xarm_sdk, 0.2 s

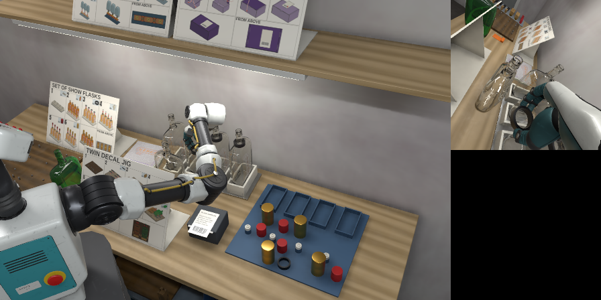R 461 -552 244, 0 1 -100, 90 43 0, 38, tips 15 19 124, 24 72 125, 6 72 125, -10 43 56, -22 42 51. Base. Camera -814 -241 1328, 72 -24 -65, -38 -92 -8
arm.set_servo_cartesian([460.6, -551.9, 243.8, 179.9, -0.3, 115.4])
arm.set_gripper_position(339)
arm.move_thumb(15.3, 18.8, 124.4)
arm.move_index(24.0, 72.4, 125.4)
arm.move_middle(5.6, 71.8, 125.2)
arm.move_ring(-9.9, 43.2, 55.7)
arm.move_little(-21.8, 41.8, 50.7)
base.move(0.0, 0.0, 0.0)

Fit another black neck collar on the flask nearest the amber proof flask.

arm.set_servo_cartesian([502.9, -544.2, 266.5, 180.0, 0.2, 105.4])
arm.set_gripper_position(207)
arm.move_thumb(16.3, 36.0, 121.3)
arm.move_index(22.9, 63.7, 123.9)
arm.move_middle(6.0, 63.0, 122.8)
arm.move_ring(-10.2, 42.6, 55.9)
arm.move_little(-21.1, 40.9, 51.4)
base.move(0.2, 0.1, 0.0)
